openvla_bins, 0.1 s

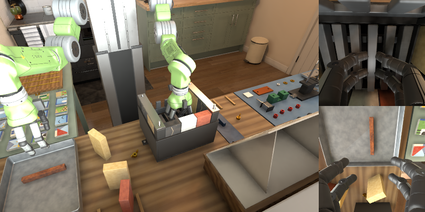R -372 98 578, 1 77 64, -39 -58 71, 77, tips 18 -50 147, 18 43 147, -18 41 147, -18 -39 147. L 81 60 797, 2 77 64, 93 -25 28, 9, tips 18 12 145, 18 -13 145, -18 -13 145, -18 12 145. Base. Camera 631, -1 -77 -64

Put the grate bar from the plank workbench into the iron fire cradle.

128 128 128 128 128 128 122 128 130 128 128 128 128 128 128 128 128 128 128 128 128 128 128 128 128 0 128 128 128 128 128 128 128 128 128 128 128 128 128 128 128
